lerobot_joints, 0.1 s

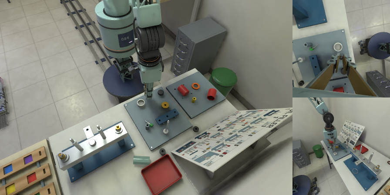R joints 13 38 114 -1 28 98, 707 -154 58, 0 0 -100, -94 34 0, 14. Torso joints 153. Base. Camera 1126 -412 764, -48 28 -83, 51 86 0
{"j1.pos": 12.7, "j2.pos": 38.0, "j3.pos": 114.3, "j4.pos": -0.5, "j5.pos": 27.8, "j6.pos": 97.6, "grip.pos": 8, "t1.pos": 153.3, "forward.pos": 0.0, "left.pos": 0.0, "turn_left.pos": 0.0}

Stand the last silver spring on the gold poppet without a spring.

{"j1.pos": 14.2, "j2.pos": 36.5, "j3.pos": 110.9, "j4.pos": -0.3, "j5.pos": 32.9, "j6.pos": 95.9, "grip.pos": 5, "t1.pos": 153.3, "forward.pos": 0.0, "left.pos": 0.1, "turn_left.pos": 0.0}
